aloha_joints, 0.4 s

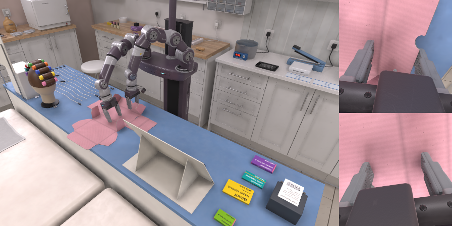R joints -12 67 13 51 27 48 -97, 583 -1 19, 0 35 -94, 100 1 0, 78. L joints -25 41 21 94 0 25 -65, 426 19 40, 0 0 -100, -100 -1 0, 66. Torso joints 705. Base. Camera 1353 941 860, -68 -46 -57, -57 82 2
[-0.432, 0.709, 0.360, 1.641, 0.002, 0.434, -1.134, 0.70, -0.209, 1.176, 0.230, 0.885, 0.474, 0.834, -1.692, 0.83, 0.705, 0.000, 0.000, 0.000]

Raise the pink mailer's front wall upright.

[-0.410, 0.736, 0.319, 1.574, -0.001, 0.506, -1.153, 0.68, -0.210, 1.193, 0.230, 0.877, 0.474, 0.831, -1.696, 0.83, 0.704, 0.000, 0.000, 0.000]
